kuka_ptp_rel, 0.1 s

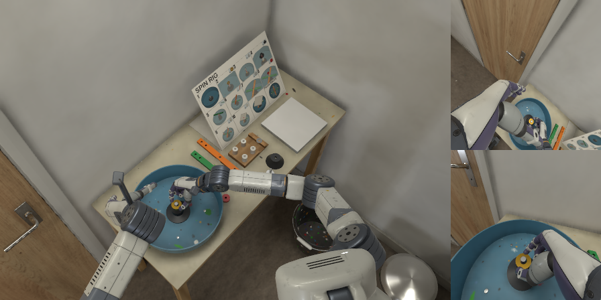R joints 39 33 -51 83 51 -41 45, 641 -108 77, 0 54 -84, 100 1 0, 18, tips 15 23 124, 15 67 125, 7 45 63, -10 43 56, -22 42 51. L joints 113 36 -86 108 -103 83 -30, 577 52 492, 38 -68 -63, -56 -71 42, 96, tips 15 12 123, 21 -106 124, 4 -106 125, -13 -107 122, -28 -104 102. Torso joints 767. Camera 88 241 1470, 35 -39 -85, -74 -67 0

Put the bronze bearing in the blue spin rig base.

R: PTP_REL {A1 -0.16, A2 -0.16, A3 -0.06, A4 -0.40, A5 0.01, A6 0.36, A7 -0.25}
R: GRIP(3.4)
